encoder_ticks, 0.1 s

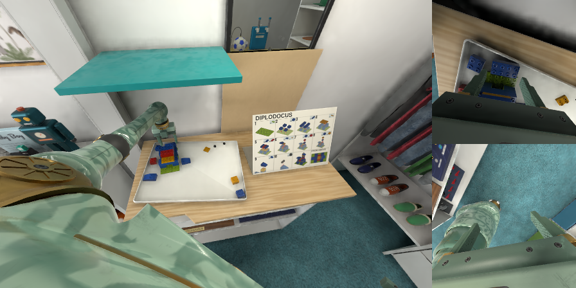R joints -15 -2 19 118 141 123 119, 247 -329 -4, 0 0 -100, 0 -100 0, 110. L joints 38 45 -18 49 79 -100 57, 458 562 55, 0 -1 -100, 69 -72 1, 71. Torso joints 410. Base. Head 31 47. Camera 111 41 647, 58 35 -73, 51 -86 0
1882,2022,2261,3386,3653,3451,3405,110,2478,2562,1845,2604,2946,910,2692,71,410,0,0,2048,2400,2583

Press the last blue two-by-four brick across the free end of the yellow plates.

1882,2022,2262,3386,3653,3451,3405,110,2479,2555,1842,2587,2929,935,2676,71,410,0,0,2048,2399,2583
